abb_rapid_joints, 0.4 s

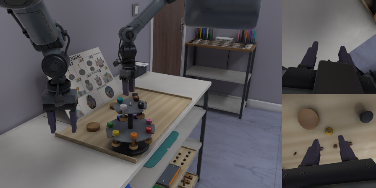R joints 75 48 -121 85 -47 -6 -43, 437 -356 912, -1 1 -100, -17 -98 -1, 45. L joints 86 37 -119 102 -59 -10 87, 427 208 1002, 0 0 -100, -91 -41 0, 53. Torso joints 630. Base. Camera -47 820 1420, 31 -87 -38, -94 -34 0
T_ROB_R: MoveAbsJ [74.9,48.5,-120.9,85.0,-47.2,-6.0,-43.1], vmax, fine, tool0;
T_ROB_R: g_MoveTo 45.3;
T_ROB_L: MoveAbsJ [85.6,37.2,-119.3,102.4,-59.2,-10.1,87.4], vmax, fine, tool0;
T_ROB_L: g_MoveTo 53.0;
Set_torso [629.6];
Set_base [0.0,0.0,0.0];

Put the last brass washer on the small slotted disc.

T_ROB_R: MoveAbsJ [74.2,48.1,-120.9,84.4,-46.5,-6.3,-43.2], vmax, fine, tool0;
T_ROB_L: MoveAbsJ [85.5,37.2,-119.3,102.4,-59.1,-10.1,87.3], vmax, fine, tool0;
Set_base [0.1,0.0,0.0];
